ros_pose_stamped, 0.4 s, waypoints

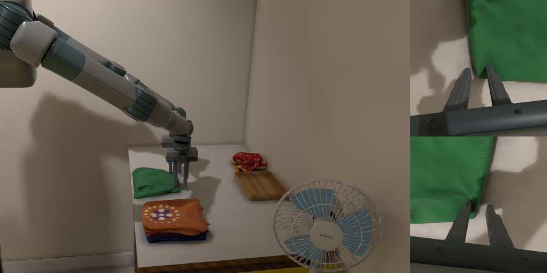R 664 -48 809, 1 5 -100, 99 -16 0, 30. L 687 98 809, -1 -5 -100, -99 16 1, 30. Base. Camera 171 -1498 1539, 36 88 -32, 93 -36 5
right_pose: {position: {x: 0.6638, y: -0.0483, z: 0.8092}, orientation: {x: -0.761, y: -0.649, z: -0.020, w: 0.017}}
right_gripper: {position: 0.0302}
left_pose: {position: {x: 0.6872, y: 0.0984, z: 0.8092}, orientation: {x: 0.648, y: -0.761, z: 0.016, w: 0.023}}
left_gripper: {position: 0.0302}
base: {forward: 0.0000, left: 0.0000, turn_left: 0.000}

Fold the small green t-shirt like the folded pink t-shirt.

right_pose: {position: {x: 0.6816, y: -0.0514, z: 0.8263}, orientation: {x: -0.761, y: -0.649, z: -0.020, w: 0.017}}
right_gripper: {position: 0.0342}
left_pose: {position: {x: 0.7057, y: 0.0950, z: 0.8271}, orientation: {x: 0.648, y: -0.761, z: 0.015, w: 0.020}}
left_gripper: {position: 0.0342}
base: {forward: 0.0001, left: 0.0000, turn_left: 0.000}
